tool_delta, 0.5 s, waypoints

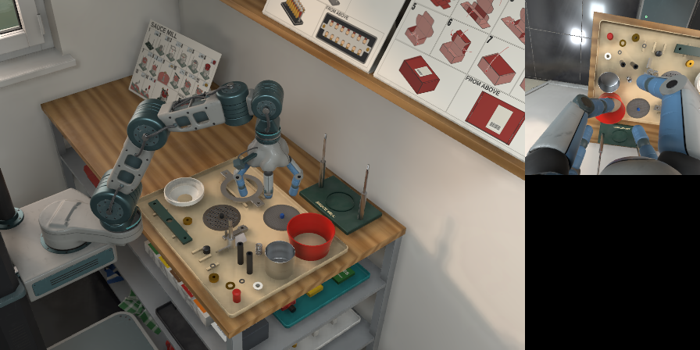R 21 955 1125, 2 100 -1, 0 1 100, 51, tips 0 -9 158, 61 0 159, 0 61 159, -61 0 159. Base. Camera 1263, 0 63 78, 100 -1 0

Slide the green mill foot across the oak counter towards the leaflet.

R461554556499496520496t500504500i499500499m500499499r501500499 B500500500
